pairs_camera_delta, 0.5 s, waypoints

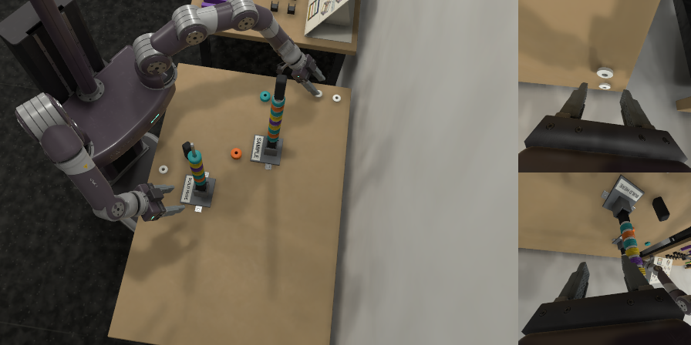R -248 78 1357, 58 -4 81, -49 -81 32, 60. L 225 -336 1783, 62 52 58, 37 -85 37, 60. Base. Camera 1568, 4 -38 -93

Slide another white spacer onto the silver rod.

R: position x=+0 y=+0 z=+0 rotation rx=+0.1 ry=+0.0 rz=+0.0 | L: position x=+9 y=+21 z=+30 rotation rx=+0.0 ry=+0.2 rz=+0.0 | base forward=+0 left=+0 turn_left=+0.0
